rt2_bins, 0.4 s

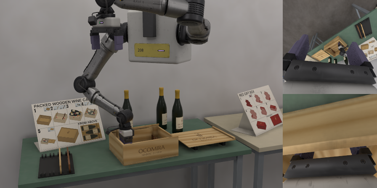R 116 -164 59, 0 0 -100, -59 -81 0, 82. L 607 110 663, 0 0 -100, 0 -100 0, 94. Base. Camera 1602 873 748, -83 -52 -21, -52 85 -2

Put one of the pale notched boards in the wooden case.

0 128 128 128 128 128 128 6 128 128 128 128 128 128 0 128 128 128
